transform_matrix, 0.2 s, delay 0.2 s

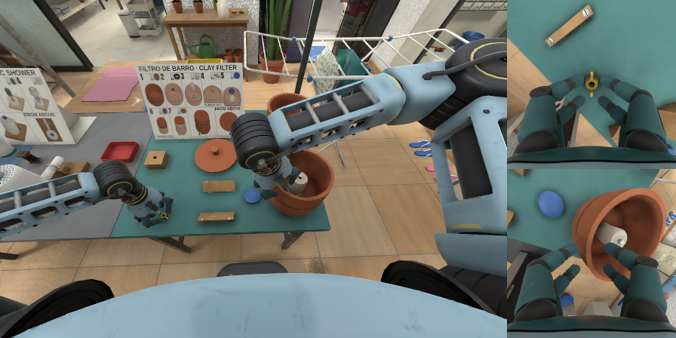R 343 -83 188, 18 -32 -93, 46 -81 36, 36, tips 19 -26 131, 19 26 131, -19 26 131, -19 -26 131. L 331 301 35, 0 0 -100, 84 -55 0, 21, tips 18 20 130, 19 -18 130, -19 -18 130, -19 18 130. Base. Camera 124 -2 589, 55 -3 -83, -5 -100 0
right matrix: 0.870 0.461 0.178 0.343 0.494 -0.810 -0.317 -0.083 -0.002 0.364 -0.931 0.188; gripper: 0.036; thumb: 0.019 -0.026 0.131; index: 0.019 0.026 0.131; middle: -0.019 0.026 0.131; ring: -0.019 -0.026 0.131
left matrix: 0.547 0.837 -0.005 0.331 0.837 -0.547 -0.002 0.301 -0.004 -0.003 -1.000 0.035; gripper: 0.021; thumb: 0.018 0.020 0.130; index: 0.019 -0.018 0.130; middle: -0.019 -0.018 0.130; ring: -0.019 0.018 0.130
base: 0.000 0.000 0.000

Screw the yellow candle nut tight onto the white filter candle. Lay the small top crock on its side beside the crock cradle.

right matrix: 0.869 0.462 0.177 0.342 0.495 -0.812 -0.308 -0.084 0.002 0.356 -0.935 0.123; index: 0.019 0.027 0.132; middle: -0.019 0.027 0.132; ring: -0.019 -0.027 0.132
left matrix: 0.549 0.836 -0.001 0.331 0.836 -0.549 -0.001 0.301 -0.002 0.000 -1.000 0.016; gripper: 0.024; thumb: 0.018 0.021 0.131; index: 0.019 -0.020 0.131; middle: -0.019 -0.020 0.131; ring: -0.019 0.020 0.131
